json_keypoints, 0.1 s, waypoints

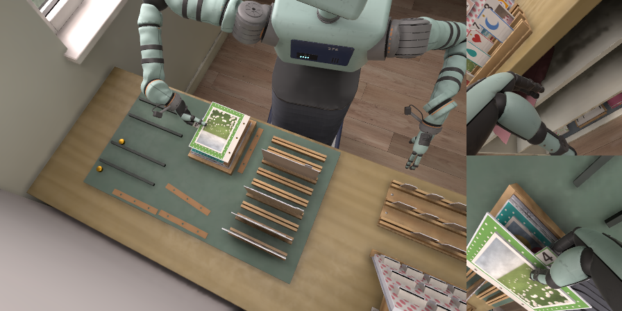R 395 -337 857, 18 98 -11, -7 -10 -99, 0, tips 13 32 105, 18 45 106, 4 46 105. L 287 383 721, -1 0 -100, -100 0 1, 81, tips 13 10 103, 18 -89 104, 3 -90 105. Base. Camera 839 -5 1832, -34 -19 -92, -26 96 -10
{"right": {"points": [373.4, -454.3, 869.7, 396.1, -336.0, 866.7, 394.7, -338.0, 846.6], "thumb": [12.8, 32.3, 104.6], "index": [18.0, 44.6, 105.6], "middle": [3.8, 45.7, 104.7]}, "left": {"points": [287.6, 383.3, 840.6, 236.7, 383.0, 720.8, 337.3, 383.1, 720.3], "thumb": [12.7, 10.3, 103.3], "index": [17.8, -89.0, 104.3], "middle": [3.4, -89.5, 105.2]}, "base": [0.0, 0.0, 0.000]}

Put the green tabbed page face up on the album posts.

{"right": {"points": [373.3, -454.4, 869.3, 396.0, -336.1, 866.4, 394.6, -338.1, 846.5], "thumb": [13.6, 44.8, 100.3], "index": [16.9, 36.1, 102.6], "middle": [3.6, 41.6, 102.8]}, "left": {"points": [287.1, 383.1, 840.6, 236.6, 383.0, 720.6, 337.2, 383.0, 720.5]}, "base": [-0.3, 0.0, 0.000]}
